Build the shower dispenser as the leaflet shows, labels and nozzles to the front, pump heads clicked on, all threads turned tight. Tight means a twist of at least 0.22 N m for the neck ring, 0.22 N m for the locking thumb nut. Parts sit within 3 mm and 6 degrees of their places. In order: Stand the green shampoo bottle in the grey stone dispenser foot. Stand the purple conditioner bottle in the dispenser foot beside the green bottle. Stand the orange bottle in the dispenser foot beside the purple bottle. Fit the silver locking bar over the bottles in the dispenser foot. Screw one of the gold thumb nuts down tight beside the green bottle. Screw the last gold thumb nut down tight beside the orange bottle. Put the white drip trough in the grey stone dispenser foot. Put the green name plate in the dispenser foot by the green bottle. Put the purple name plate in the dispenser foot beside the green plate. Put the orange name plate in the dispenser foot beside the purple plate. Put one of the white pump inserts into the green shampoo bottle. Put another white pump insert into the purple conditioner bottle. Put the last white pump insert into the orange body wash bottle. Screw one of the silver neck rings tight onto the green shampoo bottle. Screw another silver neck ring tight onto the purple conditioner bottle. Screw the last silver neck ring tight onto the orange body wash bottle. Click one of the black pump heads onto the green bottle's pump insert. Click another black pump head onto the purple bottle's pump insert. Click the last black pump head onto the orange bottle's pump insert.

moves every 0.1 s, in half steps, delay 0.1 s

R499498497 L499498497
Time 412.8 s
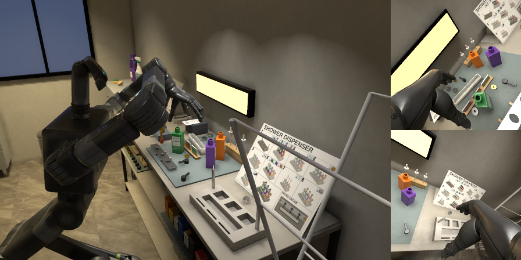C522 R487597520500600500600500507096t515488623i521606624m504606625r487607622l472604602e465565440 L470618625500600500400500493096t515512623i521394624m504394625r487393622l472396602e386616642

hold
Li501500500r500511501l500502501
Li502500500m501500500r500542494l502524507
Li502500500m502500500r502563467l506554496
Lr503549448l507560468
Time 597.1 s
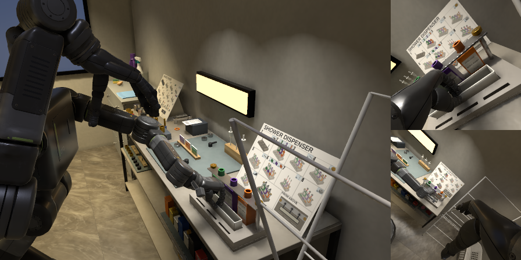C522 R463548388500600500583500555096t515488623i521606624m504606625r487607622l472604602e426565340 L516666474516598512413520454000t515461624i524448625m506448626r490457556l478458550e446610524

hold
hold
hold
L499508502
L499518504
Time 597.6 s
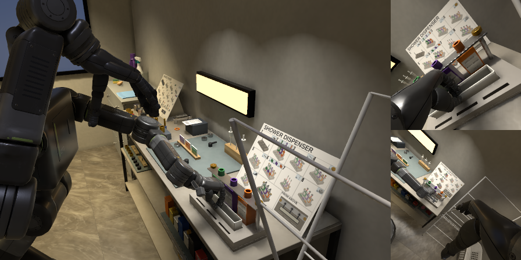C522 R463548388500600500583500555096t515488623i521606624m504606625r487607622l472604602e426565340 L516666474516598512413519454000t515461624i524448625m506448626r490457556l478458550e446610524

L497524503497502501500
L499520502e499504497
L499512502
hold
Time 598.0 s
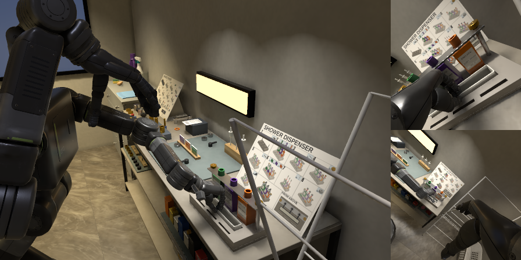C522 R463548388500600500583500555096t515488623i521606624m504606625r487607622l472604602e426565340 L516671474515598510413518454000t515461624i524448625m506448626r490457556l478458550e445612524

hold
Lt502483493m499510494
Lt501487495i498507497m500507496
Lt501495499i499503499m500503499
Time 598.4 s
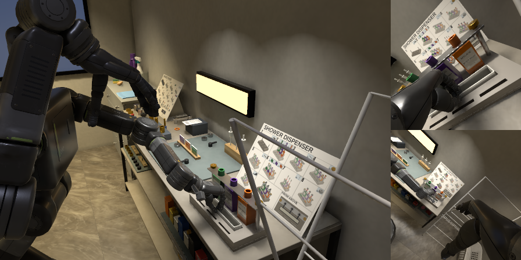C522 R463548388500600500583500555096t515488623i521606624m504606625r487607622l472604602e426565340 L516671474515598510413518454000t515461624i524448626m506448625r490457556l478458550e445612524

Lt500501500i500499500m500499500
Lt500502500i500499500
Lt500503500i500499500m500499500
Lt500503500i500498499m500498499
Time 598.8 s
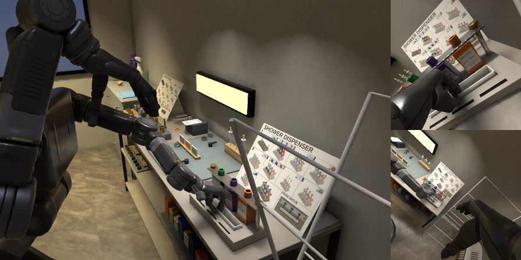C522 R463548388500600500583500555096t515488623i521606624m504606625r487607622l472604602e426565340 L516671474515598510413518454001t515461623i524445626m506446626r490457556l478458550e445612524

Lt500507501i500492500m500493500r500501501l500501501
Lt500511501i500491499m500492499r500501502l501503503
Lt500513502i499494500r500502506l500501504
Lt500514502r500501504l500501503
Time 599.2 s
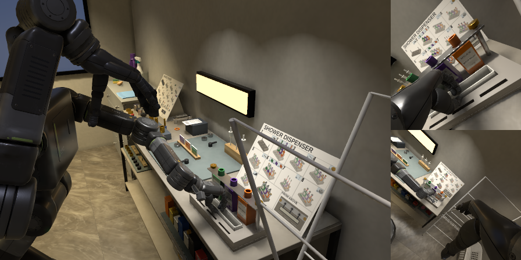C522 R463548388500600500583500555096t515488623i521606624m504606625r487607622l472604602e426565340 L517671474516598510413519454012t515465623i524437625m506438625r490458559l478461553e445612524

L496498500t500513502r500503504l500500505
L495478502t500513502i500501500r500501505
L492454510t500511502m500501500l501500504
L480438535t500500501
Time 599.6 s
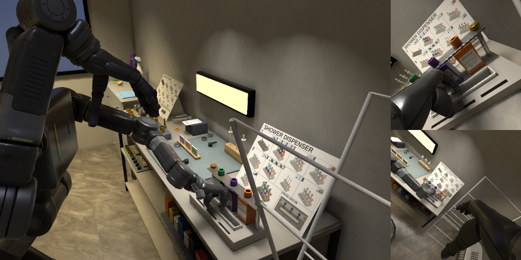C522 R463548388500600500583500555096t515488623i521606624m504606625r487607622l472604602e426565340 L516667475515598510413518454026t515478625i523438625m506437625r490460565l478461558e446610526

L460440562499500502500t500492500e498474581
L449452581499500504500t500491499r500500501e487478598
L443464589499500504500e476484603
L442472593499500504500e468486601
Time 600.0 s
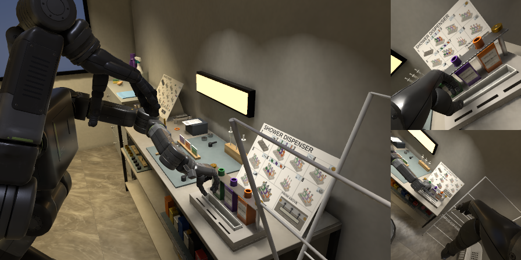C522 R463548389500600500583500555096t515488623i521606624m504606625r487607622l472604602e426565340 L506657490514599509413517455017t515470624i523438625m506438625r490460566l479461560e443606546

L442474593499500504500t500499500m500499500e460484600
L442474591499500504500e453484596
L443474596499500504500e445482594
L446478597499500504500e440478592
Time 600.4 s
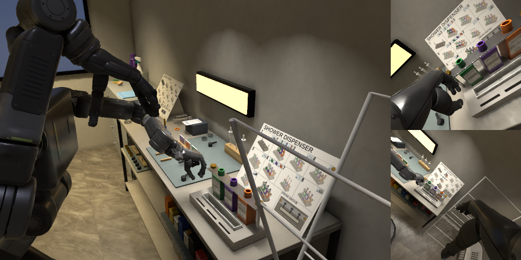C522 R463548388500600500583500555096t515488623i521606624m504606625r487607622l472604602e425565339 L494651509512599508412515455017t515469624i523438625m506437625r490460566l479461560e434602566

L453480602499502504500e430476589
L459484602499502504500e424474584
L468488603499500504500i500499500e420474576
L475494606499500504500e417474568
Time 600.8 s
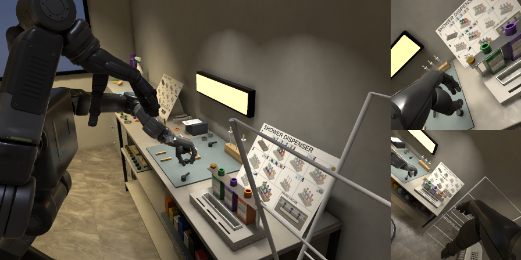C522 R463548388500600500583500555096t515488623i521606624m504606625r487607622l472604602e425565339 L486648531510599507411512455017t515469624i523438625m506437625r490460566l479461560e418597584

L482498609499500504500e416472559
L490502612497500503500
L496506613
L504512609499502504500
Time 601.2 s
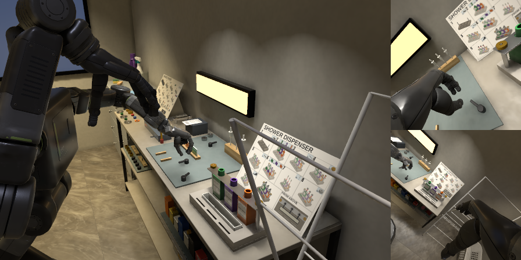C522 R463548389500600500583500555096t515488623i521606624m504606625r487607622l472604602e425565339 L483649554508600505411510455017t515469624i524437625m506437625r490460566l479461560e400592595

L511514608
L518518606497500501500
L523520606497500501500
L523522606499500502500e487488506
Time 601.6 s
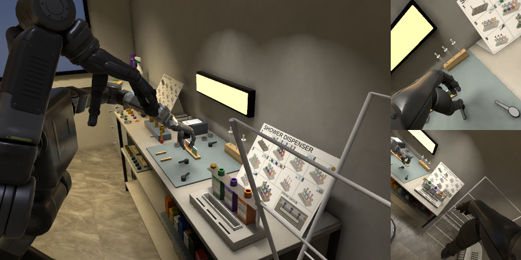C522 R463548389500600500583500555096t515488623i521606624m504606625r487607622l472604602e425565339 L487653577506600504410507456017t515469624i524437625m506437625r490460566l479461560e392590598

L523520606499500502500e495492502
L523518604497500501500e500500500
L522522597e510502497
L517522576500500500500e512504496
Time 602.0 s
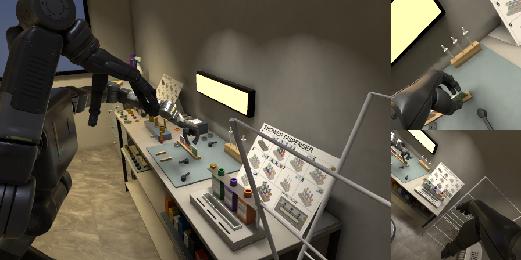C522 R463548389500600500583500555096t515488623i521606624m504606625r487607622l472604602e425565339 L492658599504600502410505456017t515469624i524437625m506437625r490460566l479461560e392589598

L511522549e515510495
L504514523
L502502507500500500500
hold
